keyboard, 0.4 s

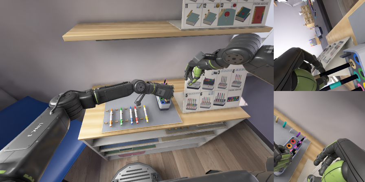R 260 310 377, 0 100 1, -14 -1 99, 13, tips 20 24 125, 21 61 126, 5 43 114, -9 34 64, -20 35 59. L 193 420 406, 57 44 69, -77 -1 64, 0, tips 23 -42 123, 23 -62 125, 5 -37 69, -9 -34 64, -20 -36 59. Base. Camera 585, 0 72 70, 100 0 0

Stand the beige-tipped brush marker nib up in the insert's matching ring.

L> f36
